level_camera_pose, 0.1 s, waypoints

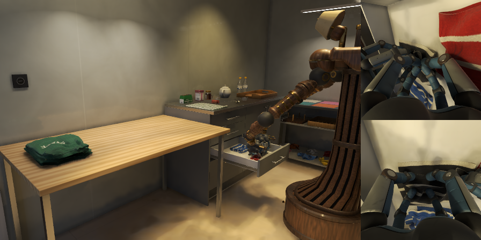R 768 821 2279, 0 100 0, -100 0 -2, 49, tips 0 -34 179, 33 -1 178, 0 34 179, -33 1 178. L 709 810 2193, 48 72 50, 16 49 -86, 6, tips 0 14 174, 13 1 173, -1 -12 172, -9 4 171. Base. Camera 1319, 0 22 98, 100 0 0
R692705820500600500400500498049t500500500i500500500m500500500r500500500 L677702798548572550516549414006t500500500i500500500m500500500r500500500 B500500500

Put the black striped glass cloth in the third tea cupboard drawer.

R693706820500600500400500498070t500489500i514500501m500511500r488498501 L677703798548572550516549414000t500480485i470499477m501529477r527495479
